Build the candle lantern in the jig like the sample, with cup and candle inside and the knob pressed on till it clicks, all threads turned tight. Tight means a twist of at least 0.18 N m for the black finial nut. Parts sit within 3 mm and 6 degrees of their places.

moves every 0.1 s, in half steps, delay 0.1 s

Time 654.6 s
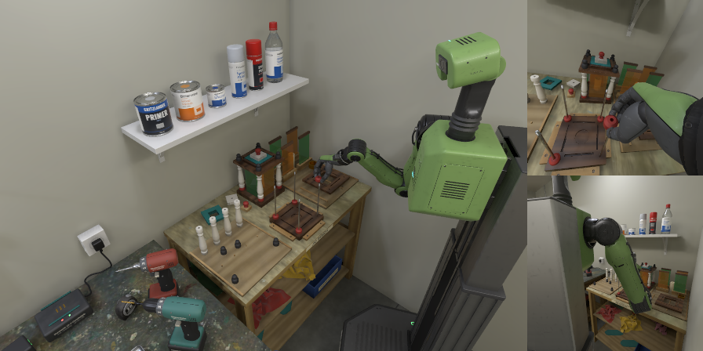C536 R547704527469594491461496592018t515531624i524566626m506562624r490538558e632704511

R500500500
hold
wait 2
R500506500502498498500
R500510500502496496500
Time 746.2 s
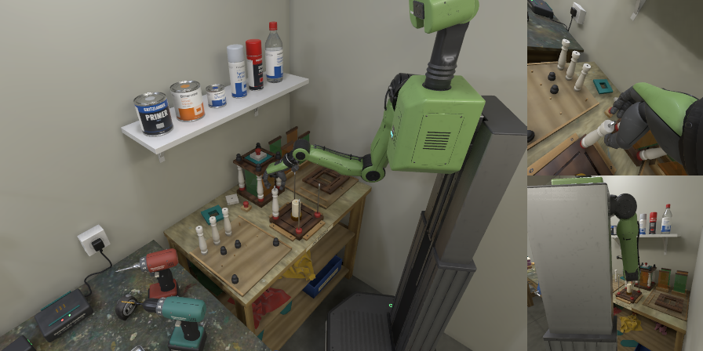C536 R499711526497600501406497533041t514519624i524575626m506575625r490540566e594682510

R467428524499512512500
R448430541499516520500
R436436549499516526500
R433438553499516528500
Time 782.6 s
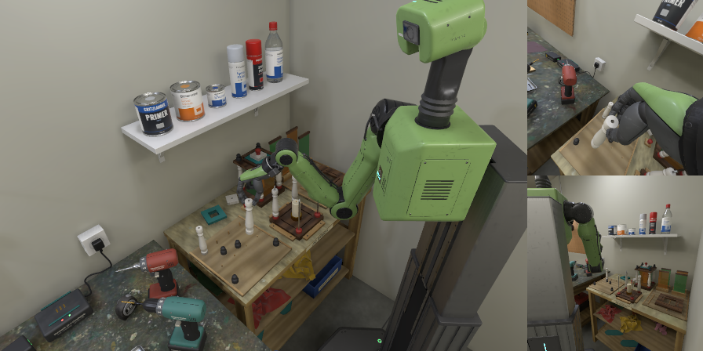C536 R477672456488598484410496543017t515529624i524563625m506560625r490538559e555680457

R498500498500500498500
hold
hold
hold
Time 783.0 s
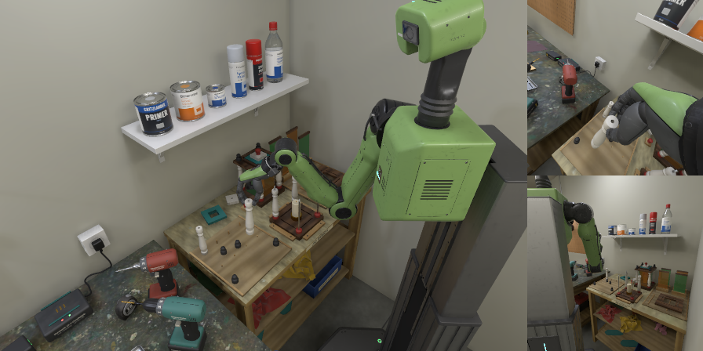C536 R477672455488598483410497543017t515529624i524563625m506560625r490538559e555680457

B500500493
B500500479
B500500463
R502500502 B500500449
B500500438
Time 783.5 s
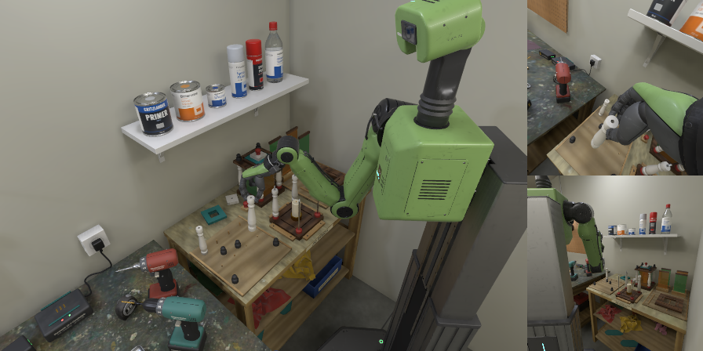C536 R480672462488598484412497547017t515529624i524563625m506560625r490538559e557680459

R502500502 B500500430
B500500427
B500500426
B500500427
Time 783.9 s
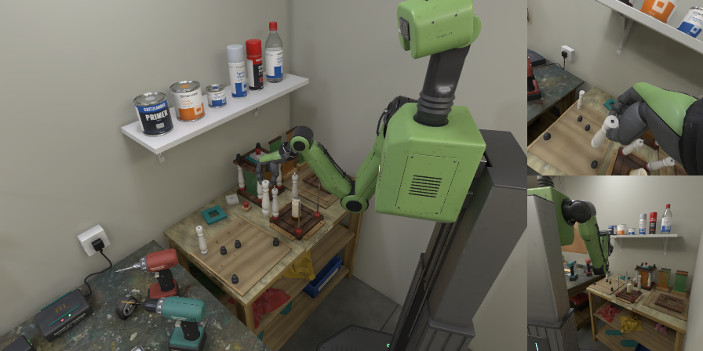C536 R493672483485598487423497564017t515529624i524563625m506560625r490538559e569680465

B500500432
B500500442
B500500454
B500500467
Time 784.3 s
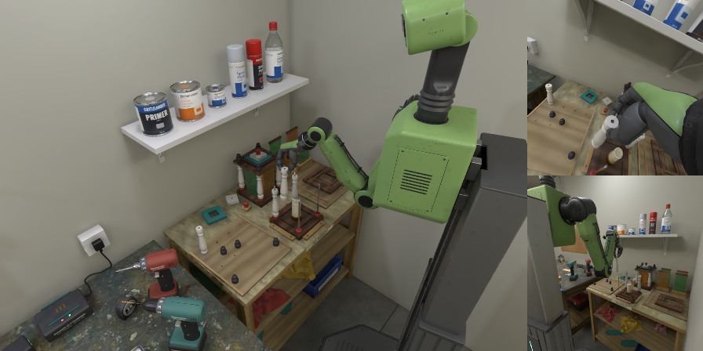C536 R513672503482598490438496579017t515529624i524563625m506560625r490538559e584680470

R498500498 B500500482
hold
R498500498
hold
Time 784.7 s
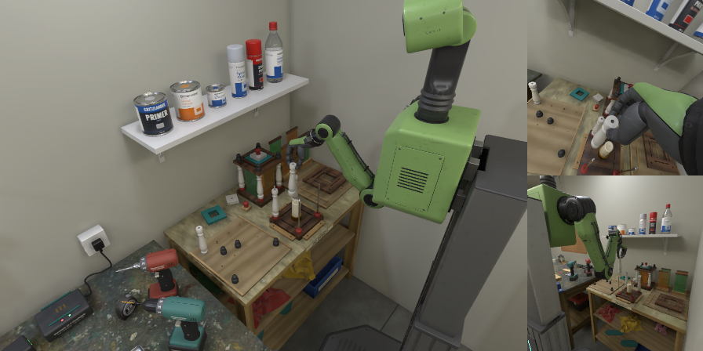C536 R518672507482598491442497582017t515529624i524563625m506560625r490538559e586680470

hold
hold
R512498493500500498500
R523498485
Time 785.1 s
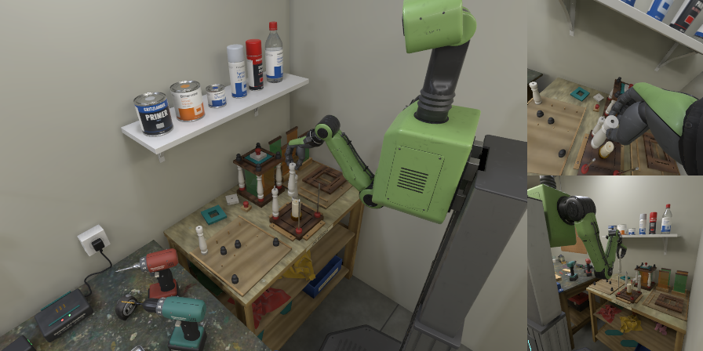C536 R517672507482598491442497581017t515529624i524563625m506560625r490538559e586680470

R531500480498502496500
R531500480496502494500
R521502489
hold
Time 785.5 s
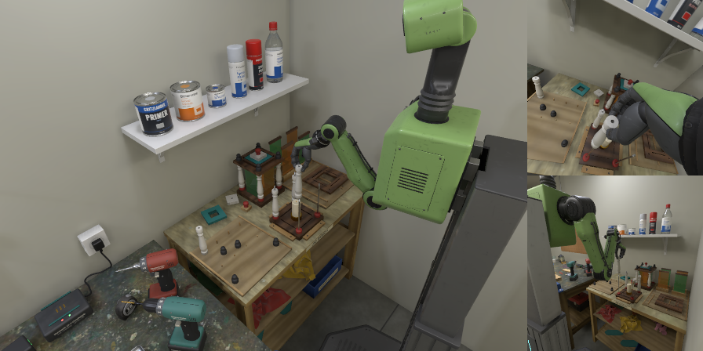C536 R524672503485598489443500582017t515529624i524563625m506560625r490538559e589681469

R500500500
hold
hold
R498504500
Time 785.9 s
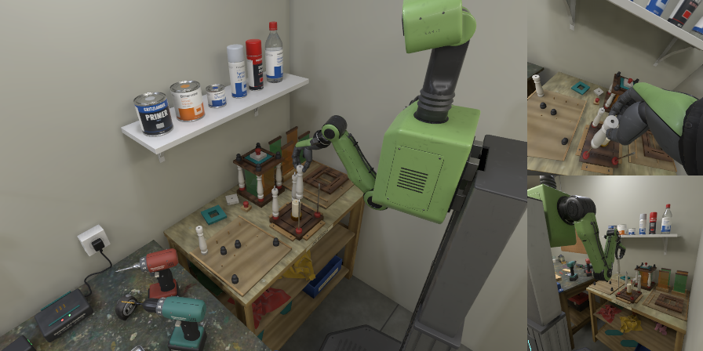C536 R524673503485598489443500582017t515529624i524563625m506560625r490538559e589681469

R498510500
R500512500500498500500
R500508500
R500506500
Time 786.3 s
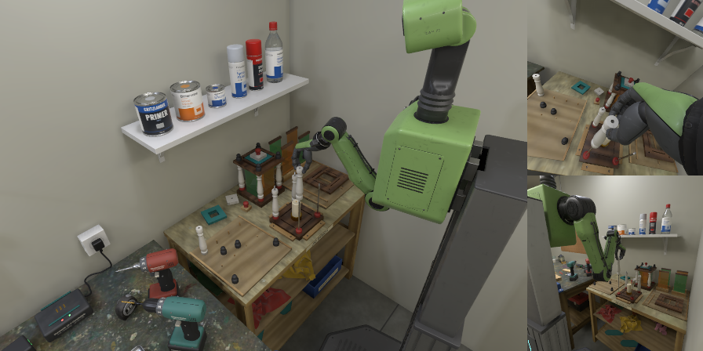C536 R524675503485598490442500582017t515529624i524563625m506560625r490538559e590681468

R500506500500500500500
R500506500
R500506500
R500506500
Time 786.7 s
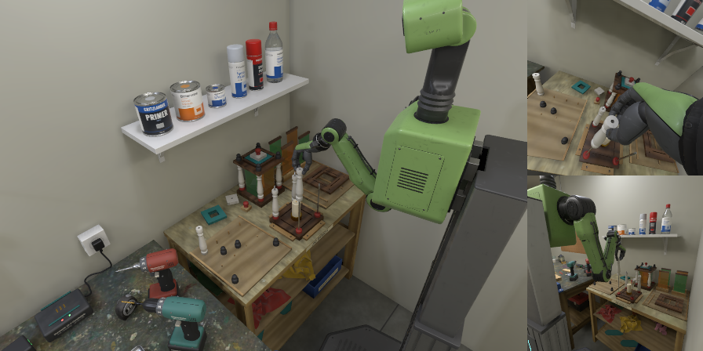C536 R524676503485598489442500582017t515529624i524563625m506560625r490538559e591682467

R500504500
R500502500
hold
hold
hold
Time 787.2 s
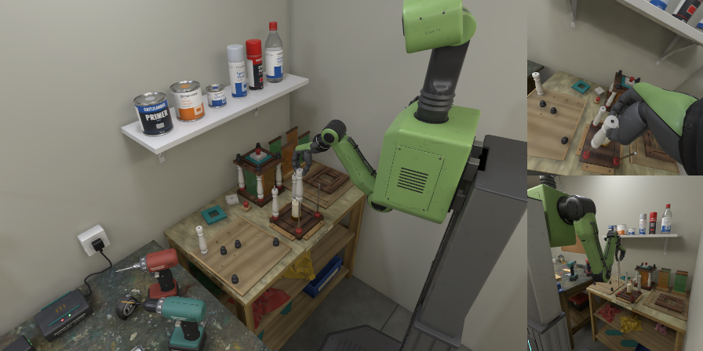C536 R524677503485598489442500582017t515529624i524563625m506560625r490538559e592682467

R500512500
R500524500
R500532500500498500500
R500534500
R500546498
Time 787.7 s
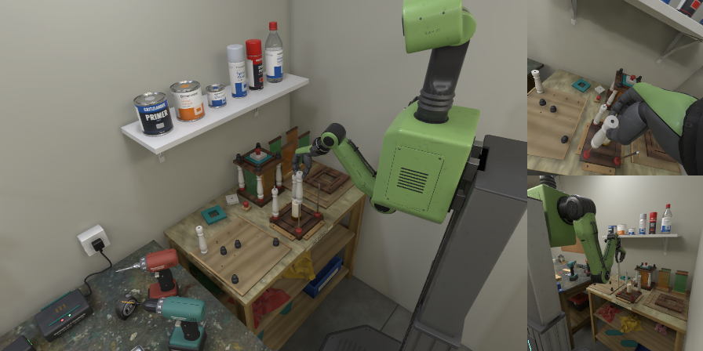C536 R524682503485598489441500581017t515529624i524563625m506560625r490538559e596683464

R500558500500498502500
R500570500
R500576500500498500500
R500578498500496500500
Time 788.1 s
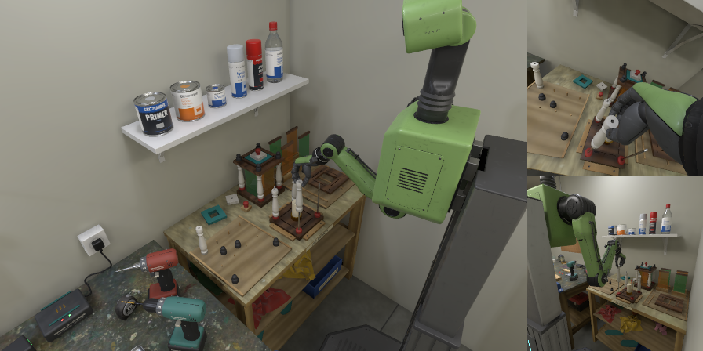C536 R524693503485598489441500581017t515529624i524563625m506560625r490538559e602684460

R500578500
R500566500
R500552500500498500500
R500540500
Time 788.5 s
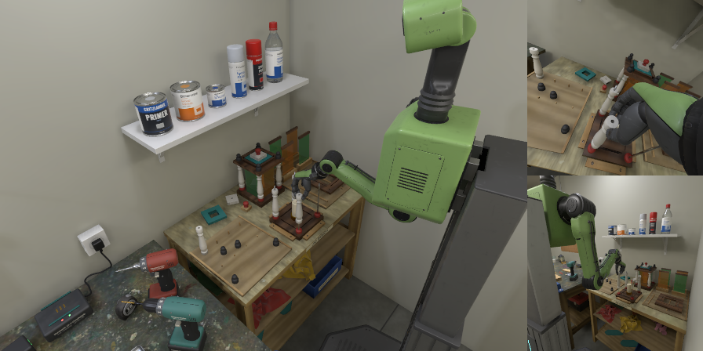C536 R524708503485598489439500579017t515529624i524563625m506560625r490538559e608684455

R500532500
R500528500
R500526500
R500516500
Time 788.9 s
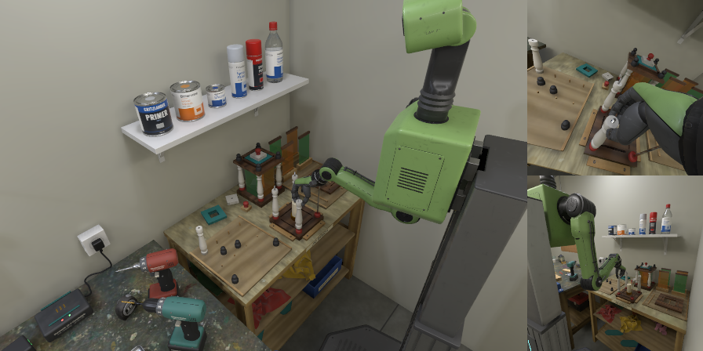C536 R524717503486598489439500579017t515529624i524563625m506560625r490538559e609684454

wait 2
Rt501510498i499495499m500496499
Rt500503499i500498499m500498499
Rt500499500i500501500m500501500
Rt500498500i500502500m500502500
Rt500497500i500503500m500504500
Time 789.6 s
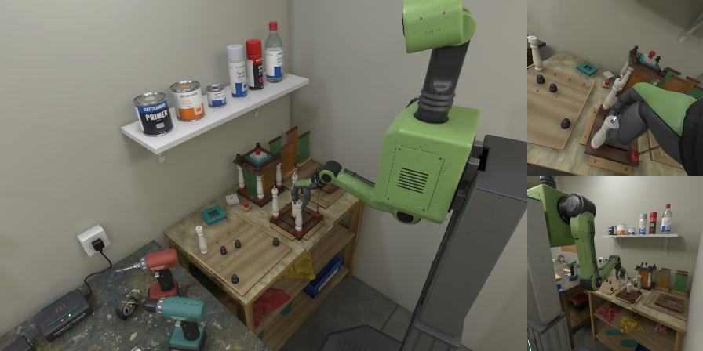C536 R524718503485598489439500579021t515527624i524565625m507561625r490538559e610684454

Rt500496500i500504500m500505500
Rt500494500i500506500m500510500r500501504
Rt500496500
Rr500501505
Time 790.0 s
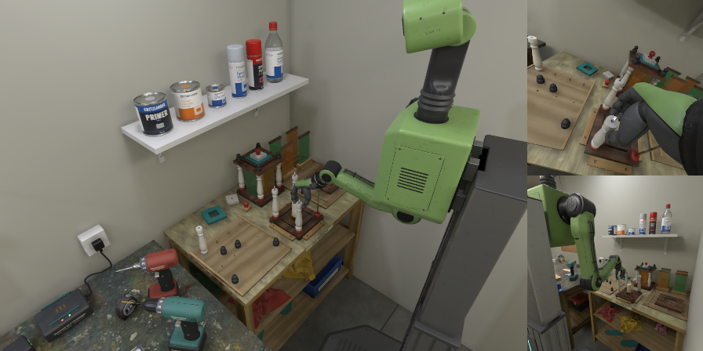C536 R524718503485598489439500579031t515523624i524570625m507568625r490538560e610684454

Rr500501504
Rr500501503
Rr500501502
hold
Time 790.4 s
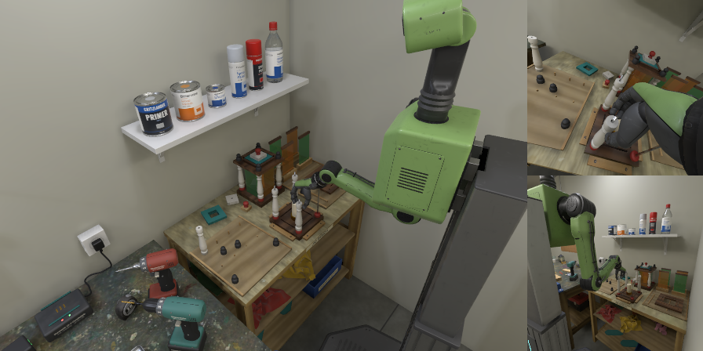C536 R524718503485598489439500579035t515521624i524571625m507572625r490540565e610684454

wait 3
R500484500t500497500i499503500m500503500
R500468500
R500456500
R498452502500502500500i500501500
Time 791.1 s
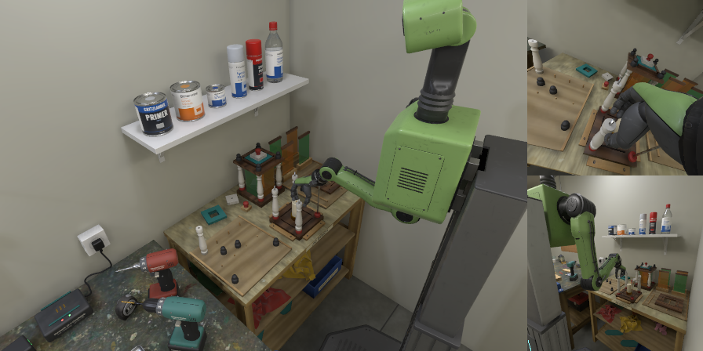C536 R524714503485598489439500579040t514519624i523574625m507574625r490540566e609684454

R485446521500506500500
R470448544500508502500
R453470570502514502500
R445500593502516504500
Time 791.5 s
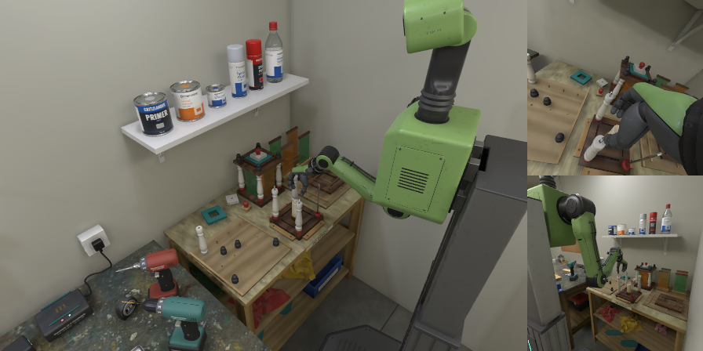C536 R520703509484598490443499582041t514519624i523574625m507575625r490540566e604684460

R443516605502518504500
R449520609502520506500
R457518608502520506500
R465514606502520508500
